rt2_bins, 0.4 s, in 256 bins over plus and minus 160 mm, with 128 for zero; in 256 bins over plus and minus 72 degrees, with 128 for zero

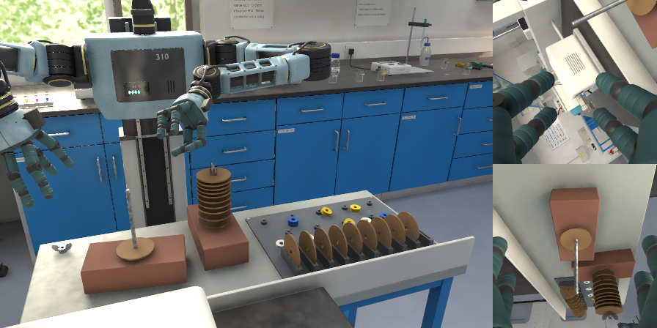R 522 -231 224, 7 37 -93, -99 17 0, 112, tips 19 -66 131, 19 66 131, -19 66 131, -19 -66 131. L 473 11 256, 79 -50 -36, -6 52 -85, 34, tips 19 25 131, 19 -25 131, -19 -25 131, -19 25 131. Base. Camera 1255 -88 534, -87 28 -39, 31 95 0

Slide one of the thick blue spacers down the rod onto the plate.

0 128 128 128 128 128 128 0 128 128 128 128 128 128 128 128 128 128 128 128 128 185 134 160 125 98 176 128 128 128 128 128 128 128 128 128 128 128 128 128 128 128
